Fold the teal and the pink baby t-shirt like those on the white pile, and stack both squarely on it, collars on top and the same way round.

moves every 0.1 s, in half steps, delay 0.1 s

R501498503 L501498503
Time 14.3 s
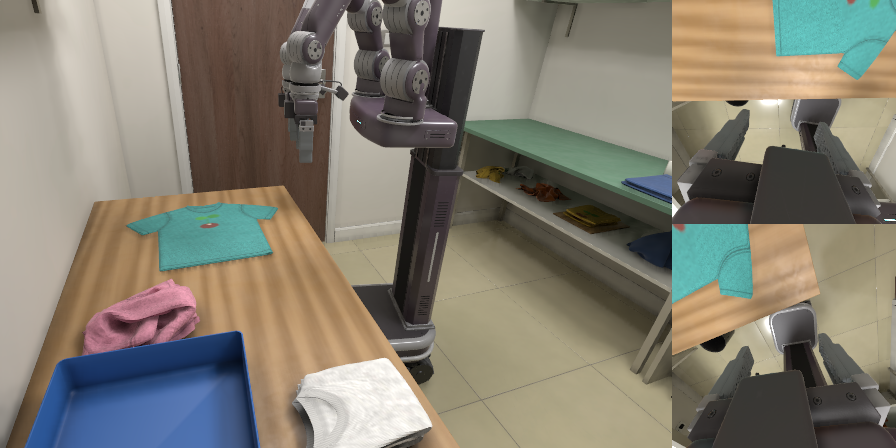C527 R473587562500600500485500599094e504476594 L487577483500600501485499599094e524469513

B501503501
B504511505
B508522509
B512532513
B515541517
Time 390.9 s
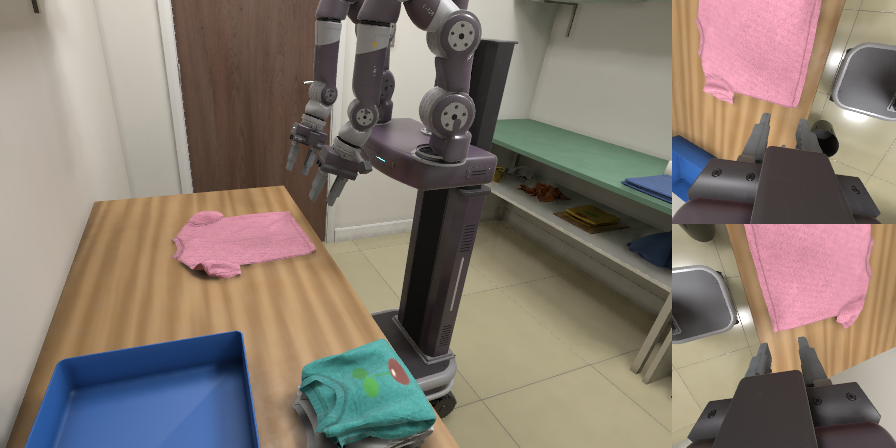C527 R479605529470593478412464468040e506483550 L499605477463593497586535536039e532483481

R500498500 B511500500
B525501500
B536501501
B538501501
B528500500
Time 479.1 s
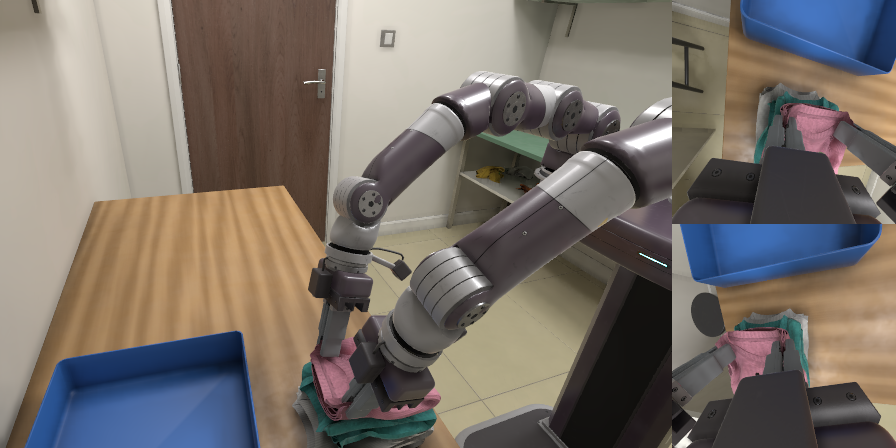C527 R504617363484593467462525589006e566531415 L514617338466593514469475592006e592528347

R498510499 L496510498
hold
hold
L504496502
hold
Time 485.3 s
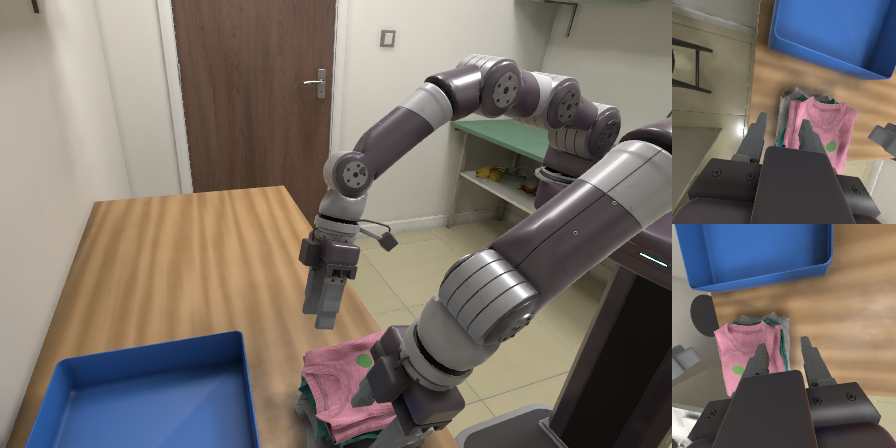C527 R500610374484593467462525589047e565524421 L518610327466593514469475591047e595524341

R502498501499500502500
hold
L504496502
L503496503
hold
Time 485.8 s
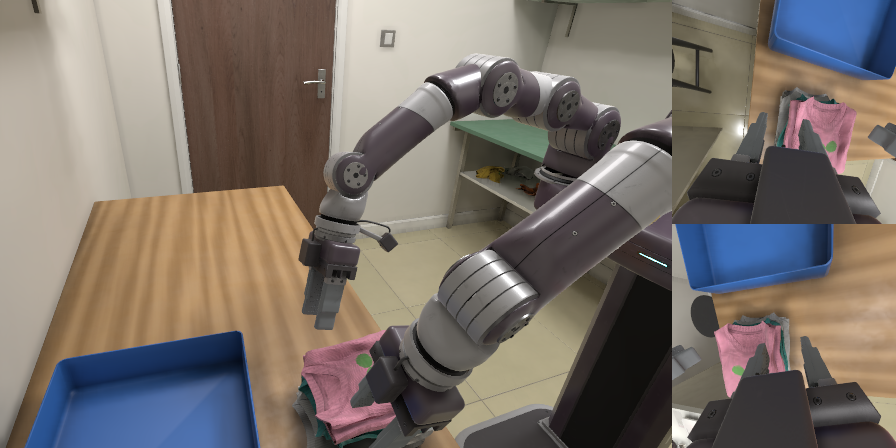C527 R500610374483593467462525589047e565524421 L518610327466593514469475591047e595524341

hold
hold
R519476517499500502505 L524476504499500502505
R535454530499500502511 L544454508498500504511
R546444536498500504500 L554444510498500504500
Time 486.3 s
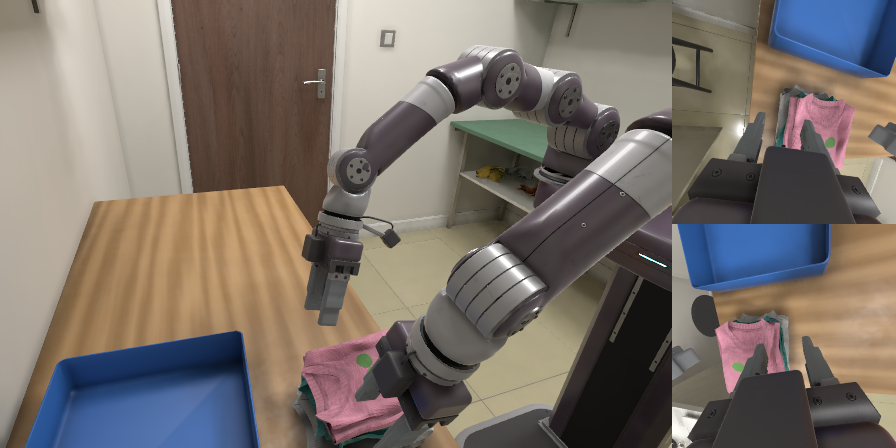C527 R502607376483593466462525589057e566521422 L521607328465593514469475592058e596520342

R546448536500500504506 L556450510497500503506
R544456536 L552458511
R544464534502500501506 L551464513499498502506
R545474532499500502500 L553472513499498502500
R548480531499500502504 L554480516497500501504
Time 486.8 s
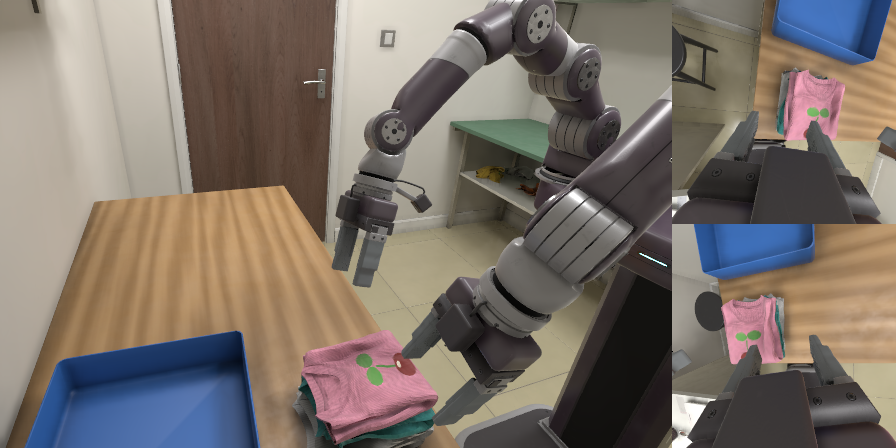C527 R514595385479592466461524589070e575501428 L535595331462592511468475592070e606500345

R550486532501500503500 L555488519497500501500
R552492532501500503503 L554492520499500502503
R552496530499500502500 L556496521
R552496530499500502503 L556496521499500502503
R553496529 L556496521
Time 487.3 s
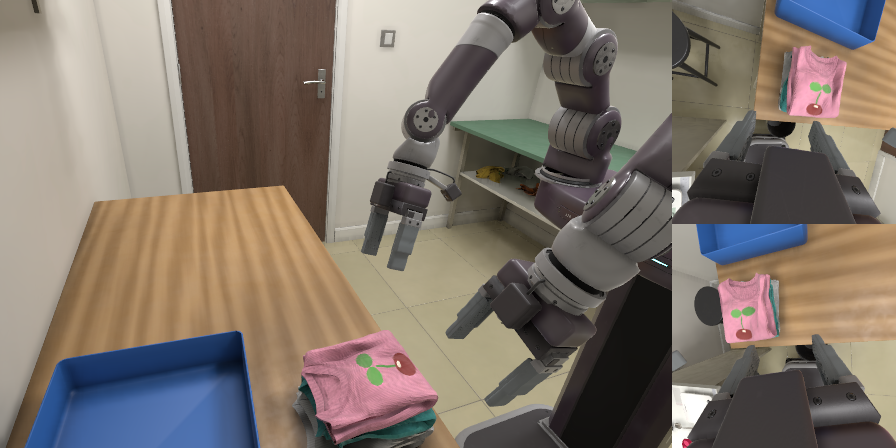C527 R526593393477591466461523589077e583491433 L548593336460591510469476592077e615490348

R553496529498500499504e524476514 L558496522500500500504
R555498529497500501500 L560498523
R557498530499500502503 L560500523499500502503
R558498528499500502500 L562500524
R558498528499500502503 L562498522499500502503
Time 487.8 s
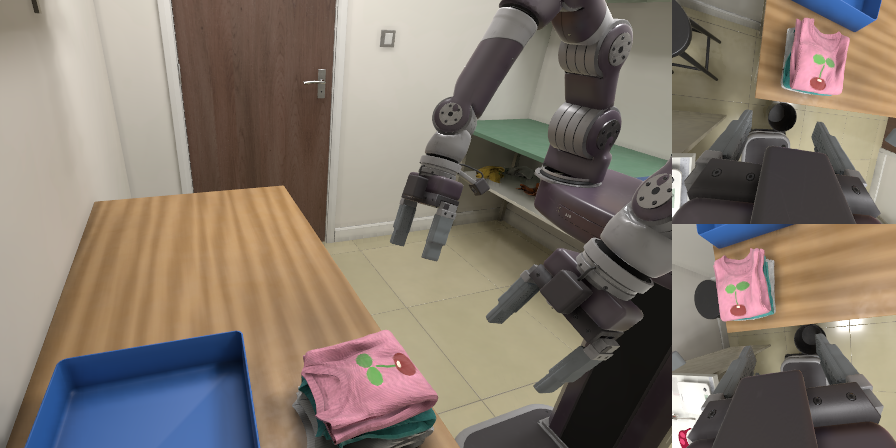C527 R542592402475590465461524589087e593485438 L565592342458590509469477592087e624483351

R560500527 L562498524e532484511
R556500526500500500500 L558500522
R534500516 L535502515
R515500506500500500500 L513502505500500500500
L502500501
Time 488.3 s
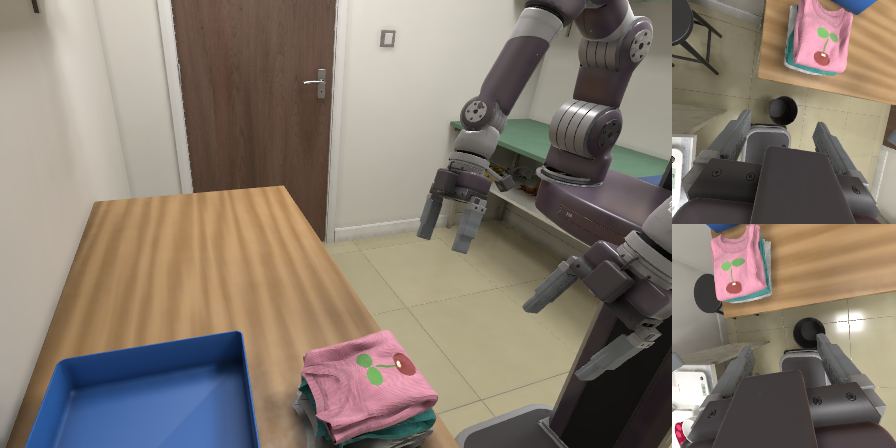C527 R554592408474590465461524589090e604483443 L578592347457590508469477592090e632479355

hold
hold
hold
hold
hold
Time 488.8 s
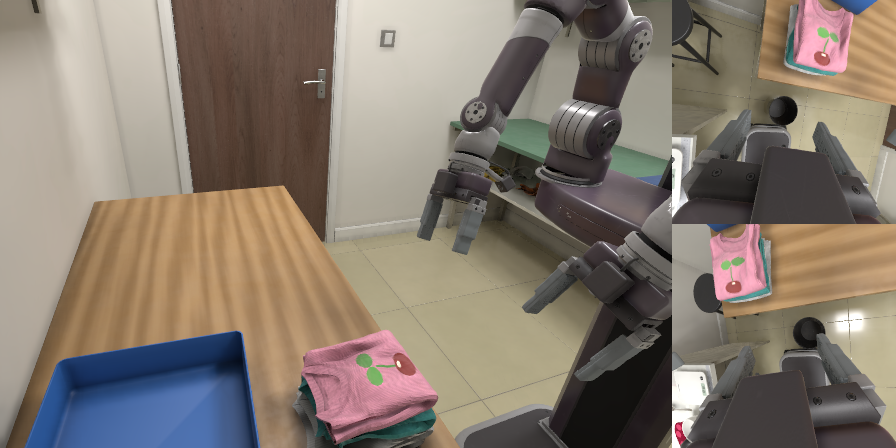C527 R554592408474590465461523589090e604483443 L578592347457590508469477592090e633479355

hold
hold
hold
hold
hold
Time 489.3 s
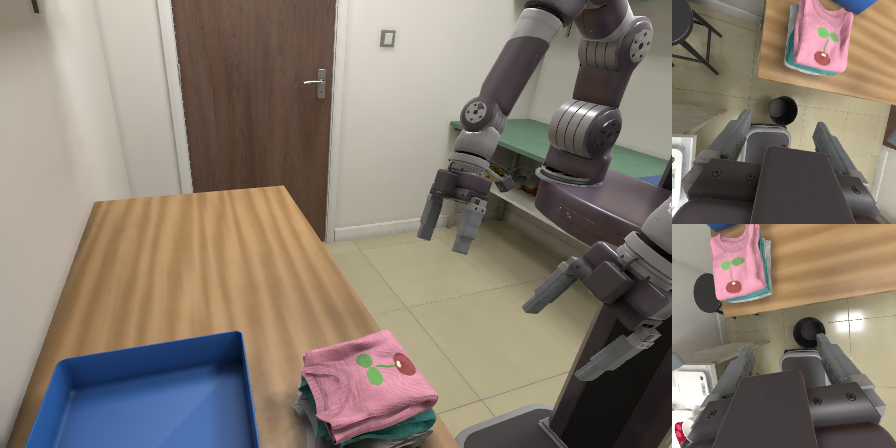C527 R554592408474590465461523589090e604483443 L578592347457590508469477592090e633479355

hold
hold
hold
hold
hold
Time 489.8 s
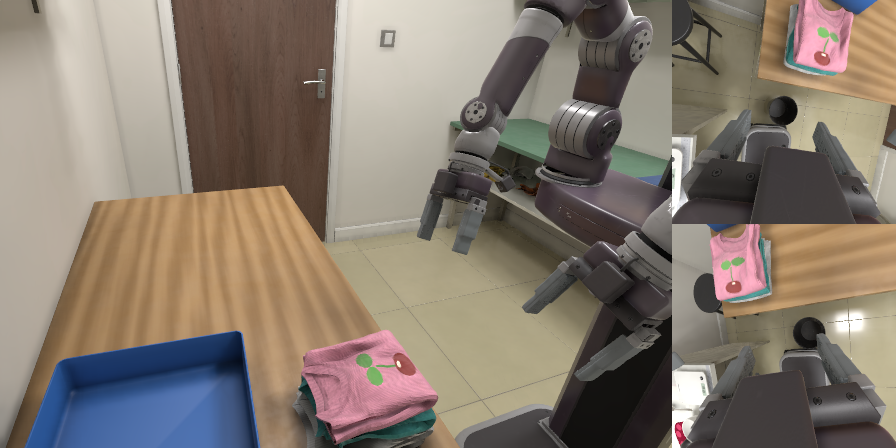C527 R554592408474590465461523589090e604483443 L578592347457590508469477592090e633479355

done
